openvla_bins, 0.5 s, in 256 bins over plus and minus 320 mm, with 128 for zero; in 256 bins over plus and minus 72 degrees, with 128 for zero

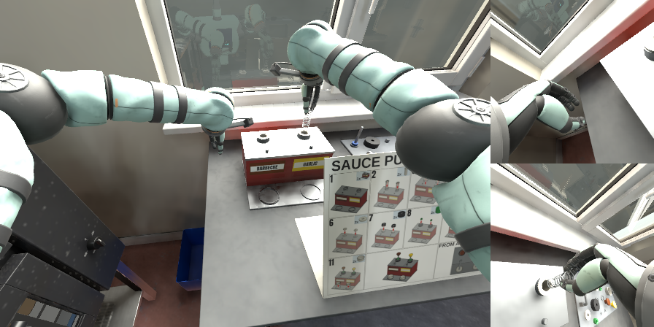R 187 -164 564, 6 75 66, 57 -57 60, 14, tips 12 25 104, 20 49 105, 5 52 106. L -86 -49 602, 3 74 67, 41 60 -69, 22, tips 13 -22 104, 20 -56 105, 5 -56 105. Base. Head 6 30. Camera 486, -2 -74 -67

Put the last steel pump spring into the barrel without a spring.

127 136 135 129 129 127 0 128 128 128 128 128 128 128 128 128 128 128 128 128 128 128 69 128 128 128 128 128 128 128 128 128 128 128 128 128 128
